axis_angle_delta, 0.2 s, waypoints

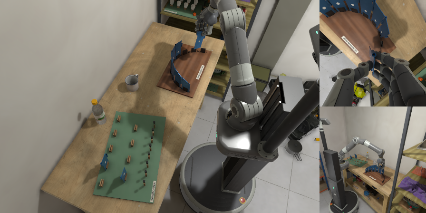R 285 -629 256, 20 -1 -98, 54 -83 12, 0, tips 0 -10 175, 30 8 178, 0 10 178, -30 10 177. Base. Camera 361 697 1338, 9 -55 -83, -99 -15 0

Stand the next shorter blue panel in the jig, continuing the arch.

position: 1.8 -2.8 -1.8; rotation: -0.24 -0.21 -0.95 1.7; thumb: 0.0 1.6 -0.8; index: 0.0 -0.7 -0.3; middle: 0.0 -1.0 -0.4; ring: 0.0 -0.8 -0.3
base: 0.0 0.0 0.0
